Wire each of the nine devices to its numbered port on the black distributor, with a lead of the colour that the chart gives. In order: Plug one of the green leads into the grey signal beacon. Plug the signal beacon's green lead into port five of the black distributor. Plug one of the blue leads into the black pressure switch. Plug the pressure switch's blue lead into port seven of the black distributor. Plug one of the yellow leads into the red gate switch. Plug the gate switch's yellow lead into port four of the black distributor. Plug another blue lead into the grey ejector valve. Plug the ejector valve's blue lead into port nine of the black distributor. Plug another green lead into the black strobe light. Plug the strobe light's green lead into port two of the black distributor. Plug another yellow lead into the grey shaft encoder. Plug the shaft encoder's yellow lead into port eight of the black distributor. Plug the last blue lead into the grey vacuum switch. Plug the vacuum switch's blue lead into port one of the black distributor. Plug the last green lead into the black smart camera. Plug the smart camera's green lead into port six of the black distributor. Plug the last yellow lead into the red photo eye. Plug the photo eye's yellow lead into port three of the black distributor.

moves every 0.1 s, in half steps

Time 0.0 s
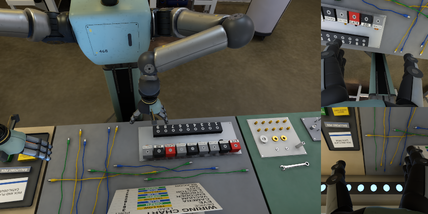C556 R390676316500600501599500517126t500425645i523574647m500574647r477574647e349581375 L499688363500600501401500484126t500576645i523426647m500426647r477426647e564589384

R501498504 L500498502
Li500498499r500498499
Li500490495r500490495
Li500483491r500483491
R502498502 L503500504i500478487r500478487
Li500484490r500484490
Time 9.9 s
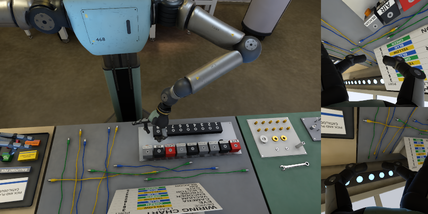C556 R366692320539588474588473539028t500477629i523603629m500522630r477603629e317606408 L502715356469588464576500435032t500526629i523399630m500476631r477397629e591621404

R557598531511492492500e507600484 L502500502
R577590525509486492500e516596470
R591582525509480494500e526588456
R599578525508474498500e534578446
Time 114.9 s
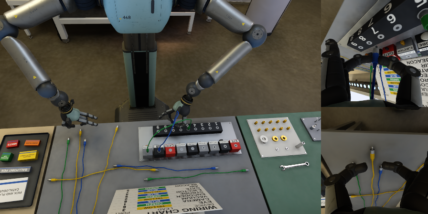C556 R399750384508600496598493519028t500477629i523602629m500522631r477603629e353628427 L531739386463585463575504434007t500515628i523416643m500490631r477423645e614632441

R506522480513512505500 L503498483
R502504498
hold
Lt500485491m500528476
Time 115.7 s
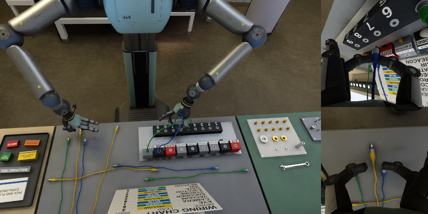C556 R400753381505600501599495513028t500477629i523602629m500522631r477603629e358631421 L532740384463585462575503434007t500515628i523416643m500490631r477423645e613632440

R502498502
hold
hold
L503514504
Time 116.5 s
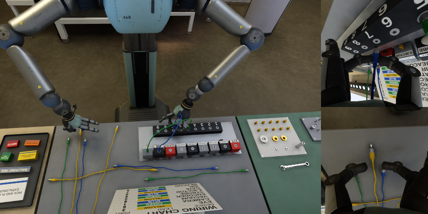C556 R400753381505600501599495514028t500477629i523602629m500522631r477603629e358631421 L532745385463585463575504434007t500515628i523416643m500490631r477423645e612635440

L502512502500498500500
L500510502
L500510502
L500510502
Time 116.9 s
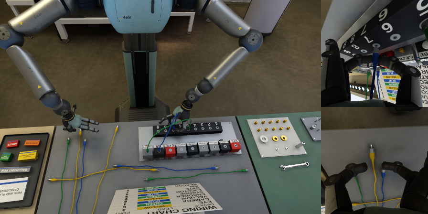C556 R400753381505600501599494514028t500477629i523602629m500522631r477603629e358631421 L532748384463585462575504434007t500515628i523416643m500490631r477423645e611637439

L503512504
L503516504
L505520505
L505522505
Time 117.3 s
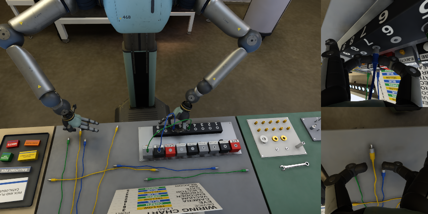C556 R400753381505600501599494514028t500477629i523602629m500522631r477603629e358631421 L532750384463585462575503434007t500515628i523416643m500490630r477423645e610638439

L506526507
hold
Lt500483490m500526481
hold
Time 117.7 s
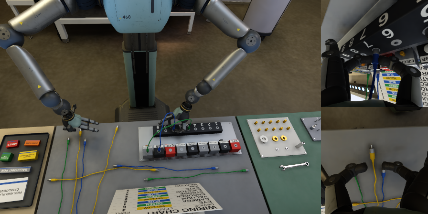C556 R400753381505600501599494514028t500477629i523602629m500522631r477603629e358631421 L532751384463585462575503434007t500515628i523416643m500490630r477423645e610639439

hold
hold
L505512505
L503506504
L503502504
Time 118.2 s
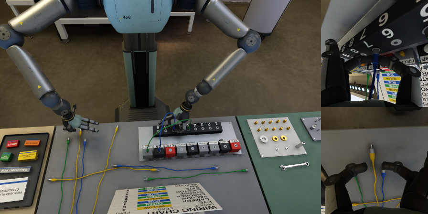C556 R400753381505600501599494514028t500477629i523602629m500522631r477603629e358631421 L532751384463585462575503434007t500515628i523416643m500490630r477423645e610639439

L500498502
L500498502
L500498502
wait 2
Lm500527479
hold
L498496502
hold
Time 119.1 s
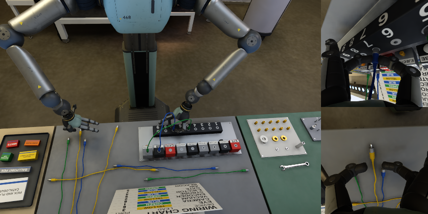C556 R400753381505600501599495514028t500477629i523602629m500522631r477603629e358631421 L532750385463585462575504434007t500515628i523416643m500490631r477423645e610638439

hold
Lt500487492i500496498m500521485
Lt500495498i500499499m500508496
Lt500501500i500501500m500501500
Li500501501m500499500
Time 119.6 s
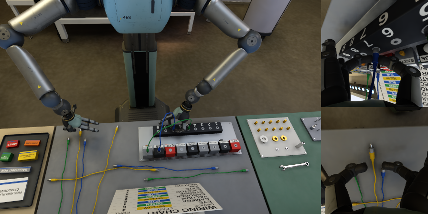C556 R400753381505600501599495514028t500477629i523602629m500522631r477603629e358631421 L532750385463585462575504434008t500515629i523415642m500490631r477423645e610638439

Lt500501500
L500500502t500501499m500499499
Lt500503499i500498499m500496499r500495498
Lt500507500i500492495m500491499r500489494
Lt500509501i500491494m500490500r500486492
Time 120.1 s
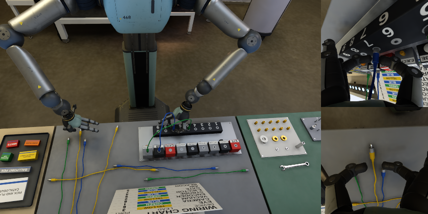C556 R400753381505600501599494514028t500477629i523602629m500522631r477603629e358631421 L532750385463585462575504434015t500519628i523413641m500486630r477419644e610638439

Lt500505500i500488491m500494500r500486492
Lt500501500r500487491
Lt500498500i500495496r500489491
L500496502i500496497r500492493
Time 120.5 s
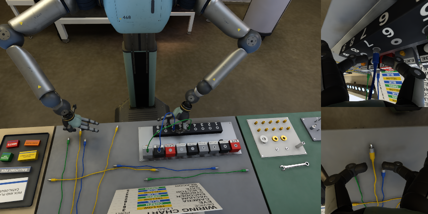C556 R400753381505600501599494514028t500477629i523602629m500522631r477603629e358631421 L532750385463585462575504434026t500523628i523404635m500480631r477403634e610638439

L501476506i500496497
L502458508
L501452514i500496496
R499502504 L501456524e517474513
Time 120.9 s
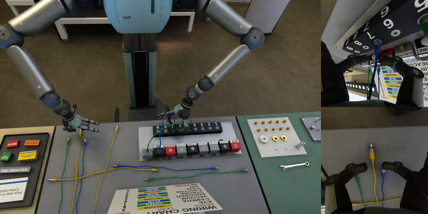C556 R400753381505600501599494514028t500477629i523602629m500522631r477603629e358631421 L532743386463585462575504434024t500522629i523401632m500480631r477398630e613635442

R497520517498500500500 L503468544i500496496e518480521
R495538527 L504482562
R497538527 L503488577i500496496
R499530516 L504490579
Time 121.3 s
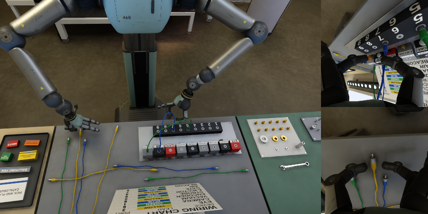C556 R399759385505600501599495514028t500477629i523602629m500522631r477603629e358634422 L533738398463585462575504434024t500522629i523401633m500480631r477398629e618632449

R500526508 L504492579
R499522504 L504492573
L503494546
Li500496496
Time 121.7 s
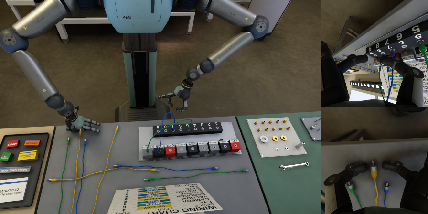C556 R399764386505600500599495514027t500477628i523602629m500522631r477603629e359636422 L533736412463585462575504434024t500522629i523402633m500480631r477398629e622631458

R500502500t500499501
Rt500501501m500498500
Rt500504501m500495500
Li500496496
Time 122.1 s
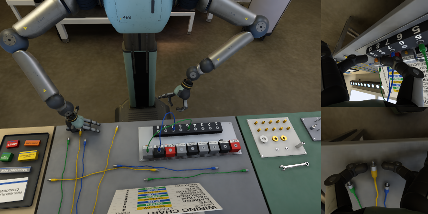C556 R399764386505600500599495514025t500478628i523602629m500521631r477603629e359636421 L533737412463585462575504434024t500522629i523402633m500480631r477398629e622631458

Rm500495500
Rt500503501m500495500
Rm500495500 Li500494494
Rt500502501m500495500
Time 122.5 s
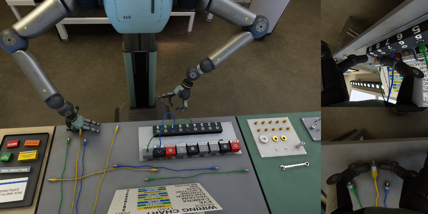C556 R399764386505600500599495514015t500482628i523602629m500515631r477603629e359636421 L533736412463585462575504434024t500522629i523402633m500480631r477398629e622631458

Rt500503501m500495500
Rt500503501m500495500 Li500496496
Rt500500501m500499500
Rt500504498i500498502m500490494r500498501
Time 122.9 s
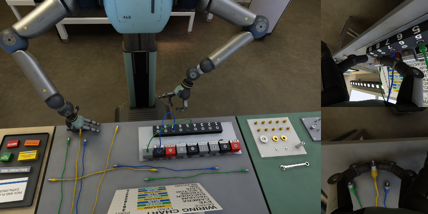C556 R399764386505600500599495514010t500483628i523602629m500511631r477603629e359636421 L533736412463585462575504434024t500522629i523401633m500480631r477398629e622631458

R501502504t500511493i500495504m500481486r500496504
R501500504t500516490i500494505m500475480r500494505
R501492504i500494505m500477482r500494505 Li500496496
R500484502t500516490i500494505m500476483r500494505
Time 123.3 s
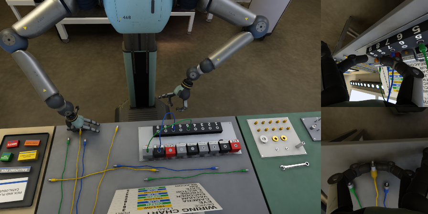C556 R399763386505600500599495514006t500485627i523596634m500509629r477597634e359636422 L533736412463585462575504434024t500522629i523402633m500480631r477398629e622631458

R500476500t500516491i500493505r500494505
R500470502i500493505r500493505
R500462502i500493504 Li500496496
R500460500t500516490i500493504
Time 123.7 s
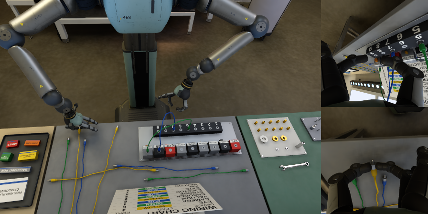C556 R399756386505600500599495514006t500485628i523588640m500509630r477589640e357633423 L533736412463585462575504434024t500522629i523402633m500480631r477398629e622631458

R498474500i500493504r500496502
Ri500493504r500496502
R500498502i500493504m500475481r500496502 Li500496496
Rr500495503
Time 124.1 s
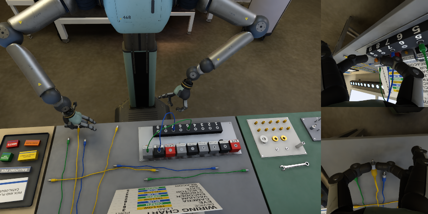C556 R399754386505600500599495514006t500485628i523581644m500509630r477585642e356631424 L533736412463585462575504434024t500522629i523402633m500480631r477398629e622631458

hold
R501492504502502498500
R499462506506508489500 Li500496496
R497432507510516478500
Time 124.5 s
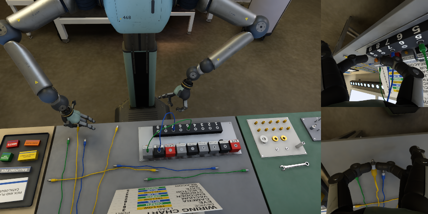C556 R399749387511599503599489509006t500485628i523579645m500509630r477582644e354630426 L533737412463585462575504434024t500522629i523402634m500480631r477398629e622631458

R498416509513520473500
R498414511515522473500e471460537
R498416511515522473500
R498416511515520473500 Li500496496
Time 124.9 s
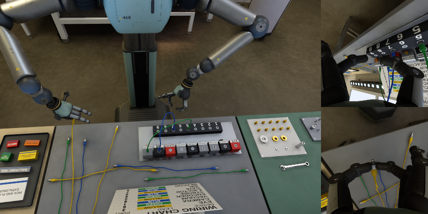C556 R399730389532594509595469491006t500485628i523579645m500509630r477581644e347621435 L533736412463585462575504434024t500522629i523403634m500480631r477398629e622631458

R498414509514520471500 L500498502
R498416509514520471500 L493498504500502500500t500502500m500498500e495498487
R498416511514522471500 L455492501500504500500t500504500m500496500e481510459
R498420511515520473500 L418486496500506500500i500496497e461526430
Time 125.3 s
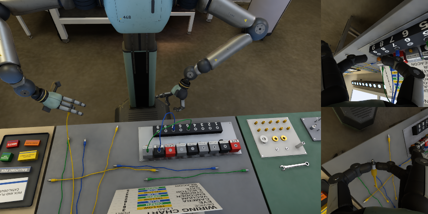C556 R399712391553584512583452472006t500485628i523579645m500509630r477581644e342616445 L527735412462585463574504433029t500524629i523403634m500478631r477398629e620632455

R498418511515520473500 L398486498500508498500e448534417
R498416511514522471500 L393484497500508498500e437534411
R500416512512522471500 L392482501500508498500i500496496e428530408
R501418514513520473500 L396482501500508498500i500496497
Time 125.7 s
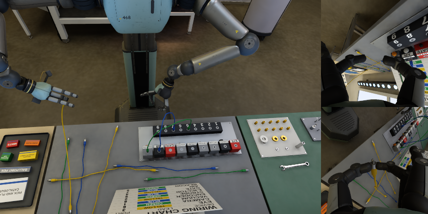C556 R399694392571570510566440455006t500486628i523579645m500509631r477581644e339613455 L504732411461585465570503428032t500526629i523400632m500476631r477398629e607639436

R500416512515520473500 L398482498500508498500
R500416512514520471500 L402484491500508498500
R500418512514520471500 L412486479500508500500e411508432
R503418514512520471500 L420488467500508500500
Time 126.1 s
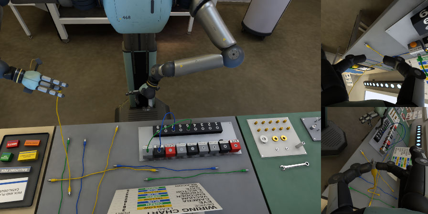C556 R399676394585553504544434439006t500486628i523579645m500509631r477581644e338611465 L483729408460586467565502424032t500526629i523397629m500476631r477398629e589644420

R503418514512520471500 L433490450500508498500
R503420514513520473500 L445490438502508498500
R503424514513520473500 L452492424500508498500
R501432514513520473500e504514558 L459494418500508498500
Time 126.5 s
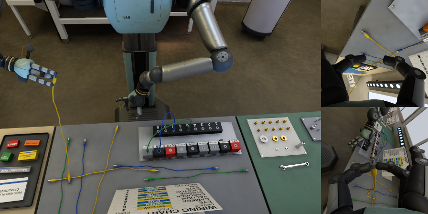C556 R399659397594535495521434428006t500486628i523579645m500509631r477581644e337609478 L471728393460586470561501420032t500526629i523397629m500476631r477398629e575642411

R501436514513520475500 L460494414500508500500
R501442514510518478500 L463492420500506500500
R500464510507510484500 L478494451500504500500
L493496485
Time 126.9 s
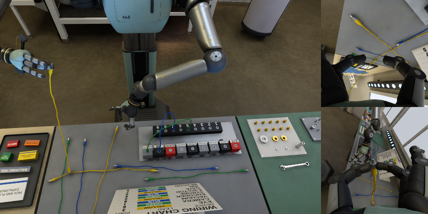C556 R399649398597523487504438422006t500486628i523579645m500509631r477581644e339613489 L464727379459587472557501418032t500526629i523397629m500476631r477398629e566639407

L502500500e497494496
R505498503
hold
hold
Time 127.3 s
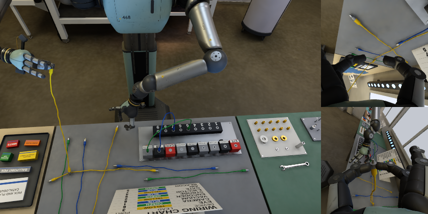C556 R399649398597522487504438422006t500486628i523579645m500509631r477581644e339614489 L464727379459587472557501418032t500526629i523397629m500476631r477398629e566639406

hold
L503498504
R503498504
hold
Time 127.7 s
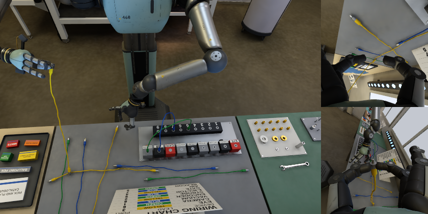C556 R399649398597522487504438422006t500486628i523579645m500509631r477581644e339614489 L464727379459587472557501418032t500526629i523397629m500476631r477398629e566639406

hold
L502498502
R502496498500502500500
R503486465504506499500
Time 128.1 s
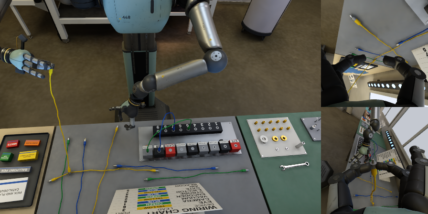C556 R399649397596522486503438421006t500486628i523579645m500509631r477581644e339614489 L464727379459587472557501418032t500526629i523397629m500476631r477398629e566639406

R506476427510510498500
R508472407512514498500
R507472405512514498500
R506470407512514498500
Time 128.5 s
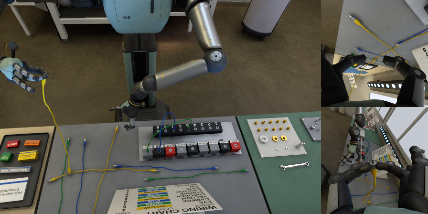C556 R400643377595522480495446416006t500486628i523579645m500509631r477581644e337614477 L464727379459587472557501418032t500526629i523397629m500476631r477398629e566639406

R506472411512516498500
R506472411510516498500
R506470409512516498500t500516488m500475481
R506470409512516498500
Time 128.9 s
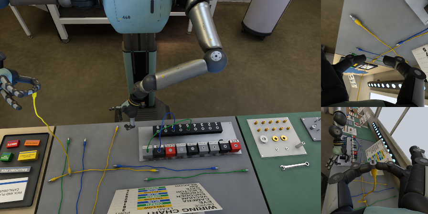C556 R401638357593523472485454412006t500486628i523579645m500509631r477581644e338612463 L464727379459587472557501418032t500526629i523397629m500476631r477398629e566639406

R508470407512516498500
R508472409512514498500
R506472411512514498500
R506470411512514498500
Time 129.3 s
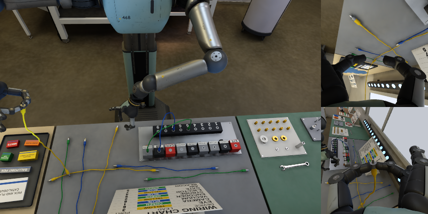C556 R402632336591525466476462410006t500486628i523579645m500509631r477581644e341608447 L464727379459587472557501418032t500526629i523397629m500476631r477398629e566639406

R506470419510514500500e525476434
R505464446506510501500
R503458477502506500500
R502458498
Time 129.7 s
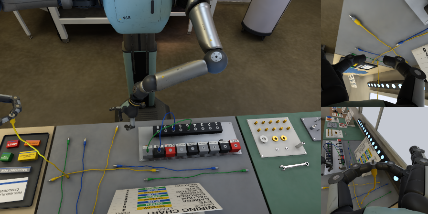C556 R403625325589526462471467410006t500486628i523579645m500509631r477581644e345604438 L464727379459587472557501418032t500526629i523397629m500476631r477398629e566639406

R506458507
R531472524500498500500
R557492541500496500500
R571498547500494500500
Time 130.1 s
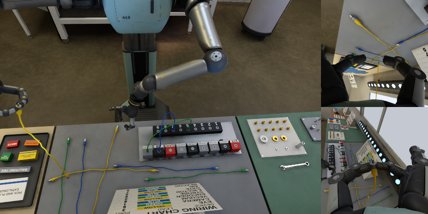C556 R410621331589526463472467410006t500486628i523579645m500509631r477581644e344603440 L464727379459587472557501418032t500526629i523397629m500476631r477398629e566639406

R571498549500494500500
R571496551498494500500
R569498549498494500500
R569498549500494500500
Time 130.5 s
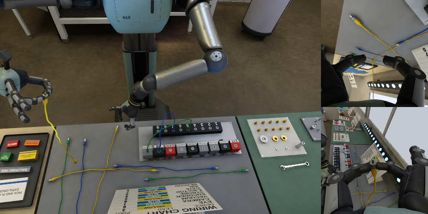C556 R425621341591526467476466409006t500486628i523579645m500509631r477581644e342605444 L464727379459587472557501418032t500526629i523397629m500476631r477398629e566639406

R569498549500494500500
R571498549500494500500
R571498551500494500500
R569498549500494500500e504494497
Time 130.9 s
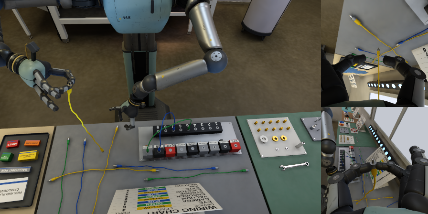C556 R440621351592526471480466408006t500486628i523579645m500509631r477581644e342606446 L464727379459587472557501418032t500526629i523397629m500476631r477398629e566639406

R567498548500494500500e505492493
R569498549500494500500e506496489
R564502546500494500500e507496486
R543512530
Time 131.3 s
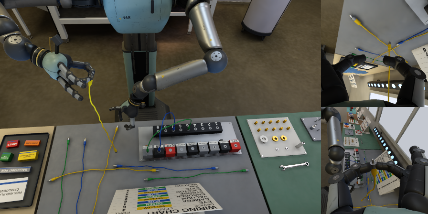C556 R454622361593526475484466407006t500486628i523579645m500509631r477581644e342605445 L464727379459587472557501418032t500526629i523397629m500476631r477398629e566639406

R517524513500498500500 L500502500
R501530504 L491518486498496500500
R500528502 L480536471498492500500
R510516510 L477546466498490500500
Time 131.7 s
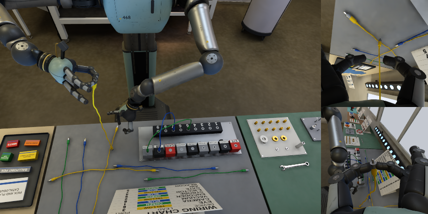C556 R455628361593526475484467407006t500486628i523579645m500509631r477581644e342606444 L461733375460586470561500420032t500526629i523397629m500476631r477398629e562641406

R522504518 L477544466498490502500
R529496523 L477544468498490502500
R529494523 L477544468498490502500
R517496515 L478544470496490503500
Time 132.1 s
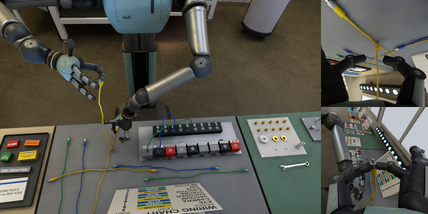C556 R460628365593526475485467407006t500486628i523579645m500509631r477581644e342606444 L456743367461586466566500425032t500526629i523397629m500476631r477398629e553648407

L480542471496490501500
L481542477498492500500
L482536483498492502500
L490522492
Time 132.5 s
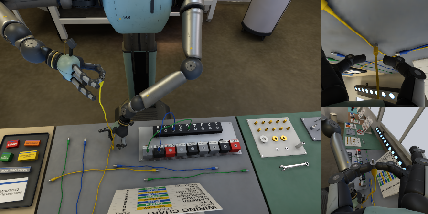C556 R460628365593526475484467407006t500486628i523579645m500509631r477581644e342606444 L452752362463585463571500429032t500526629i523397629m500476631r477398629e544654410

L500506500498498500500
hold
L502496502
hold
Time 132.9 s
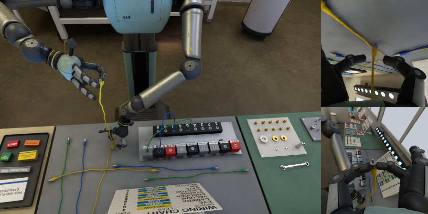C556 R460628365593526475484467407006t500486628i523579645m500509631r477581644e342606444 L452752362463585462571500430032t500526629i523397629m500476631r477398629e544654410

hold
hold
L500498500
hold
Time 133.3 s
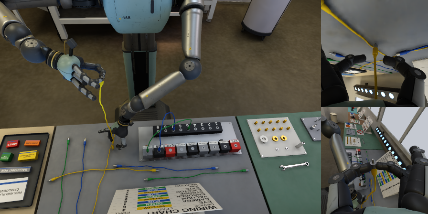C556 R460628365593526475484467407006t500486628i523579645m500509631r477581644e342606444 L451752361463585462571500430032t500526629i523397629m500476631r477398629e543654410

hold
hold
hold
hold
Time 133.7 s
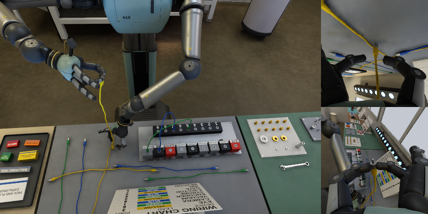C556 R460628365593526475484467407006t500486628i523579645m500509631r477581644e342606444 L451752361463585462571500430032t500526629i523397629m500476631r477398629e543654410

L497510496495500507500
L492522489488500513500
L491528487487500515500
L492526489487500515500
